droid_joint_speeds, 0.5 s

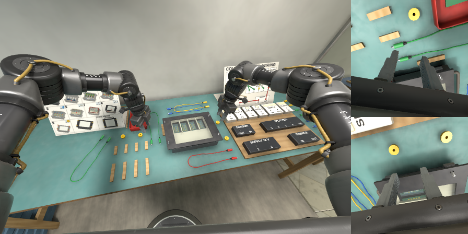R joints 92 27 -113 62 -68 17 29, 634 -299 973, -1 10 -99, -99 -15 0, 40. L joints 97 16 -117 86 -60 9 48, 571 138 975, 1 -9 -100, 93 -37 5, 40. Torso joints 838. Base. Camera 129 -4 1533, 67 -3 -74, -5 -100 0

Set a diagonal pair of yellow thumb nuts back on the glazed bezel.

[-0.10, -0.29, -0.23, -0.61, 0.03, 0.15, -0.23, 0.64, 0.10, 0.30, -0.25, -0.01, 0.03, 0.06, -1.77, 0.64, 0.000, 0.000, 0.000, 0.000]
